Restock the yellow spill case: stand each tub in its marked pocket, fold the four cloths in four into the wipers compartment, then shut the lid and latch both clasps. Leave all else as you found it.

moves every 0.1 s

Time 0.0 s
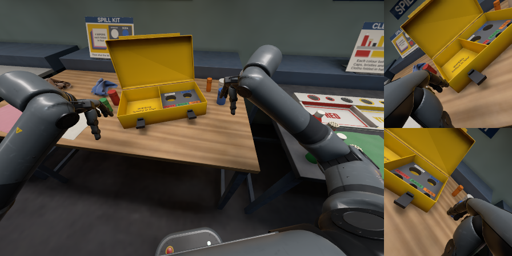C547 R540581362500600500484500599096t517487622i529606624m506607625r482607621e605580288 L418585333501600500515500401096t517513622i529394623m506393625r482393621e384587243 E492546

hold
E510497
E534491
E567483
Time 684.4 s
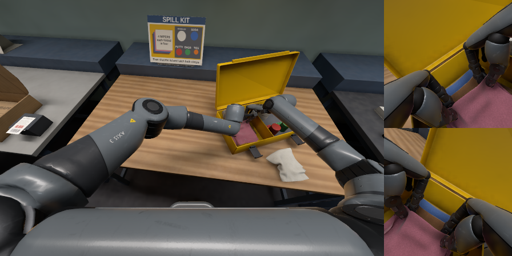C555 R582649368483597485464508593002t516535624i524553625m506554625r486543556e613586265 L558650361523597495510492401000t518467624i524450625m506454623r486457557e471569303 E500555

R499502510505500501500 L495503510505500501500
R499502509504500501500 L496503509504500502500
R499502507503500501500 L496502507503500501500
L497501504502500501500
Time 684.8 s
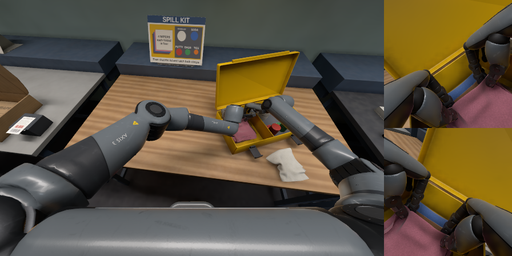C555 R581650372481598490463502593002t516535624i524553625m506554625r486543556e611587267 L557651365522598500510498401000t518467624i524450625m506454623r486457557e472570302 E500555

hold
L498501500
hold
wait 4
R502499500 L498500500
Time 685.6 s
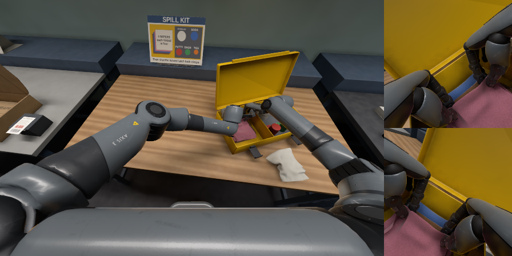C555 R580650372481598490463502593002t516535624i524553625m506554625r486543556e611588267 L557651365521598501510499401000t518467624i524450625m506454623r486457557e473571302 E500555

R502498500t503517494i499492497m500496497r500499502 L499499499t500484495i499506498m500501499r500501501
R502497499t502504498i500503500m500504499r500499505 Lt499495498i501495501m500490501r500502505
R501497499t501494499i501512499m500510500r500497507 L498499500t499504499i501490499m500482501r500502506
R501497499t501490500i501514500m500511501r500498507 L498498500t499507500i501485500m500482501r500501505e498496502
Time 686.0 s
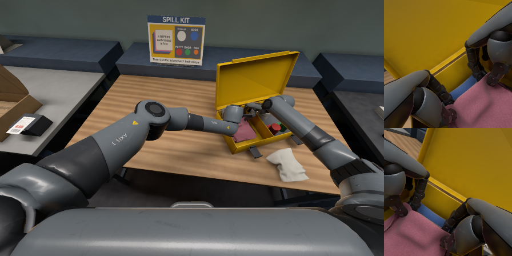C555 R581649372481598491464502593010t517534623i525560625m506562624r487540562e611587266 L556651365521598501510499401008t517468623i524445625m506440624r487459562e472570303 E500555

R500497499t500490500i501512498r500499505 L500497499i501485499r500501505e499495502
R500494498t500495500i500504499m500503500 L500496499i501491500r500501504
R500490498 L501494498m500499500
R500488497r500500501e506492497 L501491498
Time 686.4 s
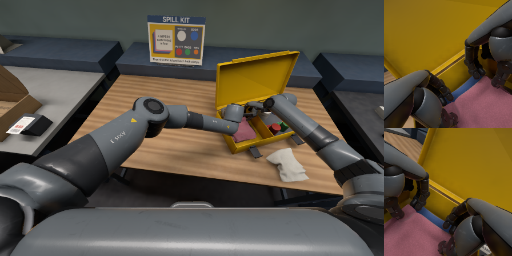C555 R581646371481598491464502593024t517527623i525567624m506567625r487540566e613586266 L557648364521598501510499401024t517473624i525433625m506433624r487460566e472568303 E500555

R500488497 L501489497
R500487497 L500489497
R500486497 L500489497i500501500
R501483496t500501500 L501488497
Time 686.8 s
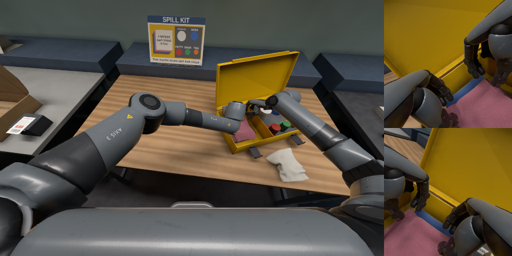C555 R581640369481598491464502593024t517526623i525567624m506567625r487540567e615583264 L557644363521598501510499401024t517473624i525433625m506433624r487460566e470566305 E500555

R502480494 L501487497
R502474493 L501485496
R502468491 L501481495
R505465488500498500500 L502476493e494484505
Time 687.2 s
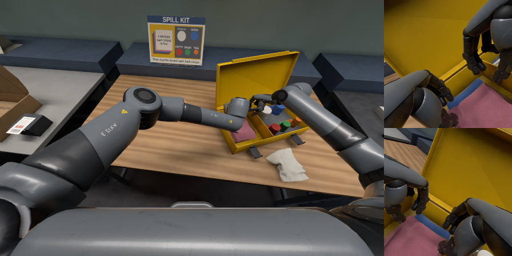C555 R583628366481598491463502593023t517527623i525567624m506567625r487540567e619579261 L558637361521598501510499401024t517473624i525434625m506433624r487460566e468562306 E500555

R508466484501496499500 L501471492e494480506
R512472479502492499500 L501468490501501500500e491480506
R516481474502489499500 L498467489502503500500e486481506
R518490473501487498500 L492472487503506501500e479482506
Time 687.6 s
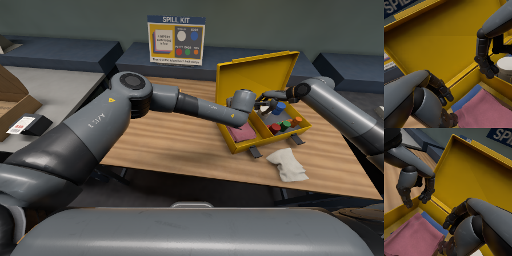C555 R589618357484598492452499588023t517527623i525567624m506567625r487540567e624571253 L557623357521598503507501400024t517473624i525434625m506433624r487460566e464554309 E500555

R518496474502486498500 L486478486505508501500e473484506
R517499475502486498500 L481488487506509501500e471489505
R518499476502486498500 L480494489506510501500e473492504
R519499475502486498500 L481498490506510501500e474494502
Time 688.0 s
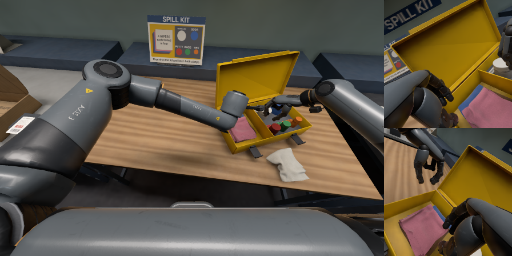C555 R596616347489599493437498578023t517527623i525567624m506567625r487540567e627566245 L550618352520598508495509401024t517473624i525434625m506433624r487460566e452548311 E500555

R519501474502486498500 L481500489507510501500e474496501
R519500475502486498500e502494485 L481499489507511501500e472495501
R518500475501486498500 L480499489506511501500e474495500
R518499475502486498500 L480499490506510500500e474495498
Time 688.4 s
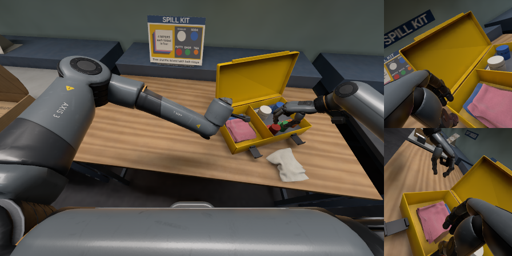C555 R604616336493600495422498563023t517527623i525567624m506567625r487540567e628563238 L542617348521597515479519404024t517473624i525434625m506433624r487460566e441546311 E500555

R518501474502487498500 L479502489506510501500
R519499475502487498500 L480499489506510501500
R519500475502486498500 L480499489506510501500
R518504475502486498500 L480499489507510501500
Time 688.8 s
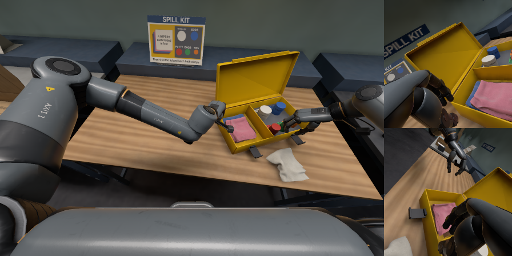C555 R613617324498600499410499543023t517527623i525567624m506567625r487540567e629563231 L532617342522595522463529412024t517473624i525434625m506433624r487460566e429546309 E500555

R517510476501486498500 L480499490507510501500
R516519479501487499500 L480500490506510501500e474497492
R514527482500487499500 L480500490506510500500e474497490
R511533486500488499500 L481500490506510501500e475499489
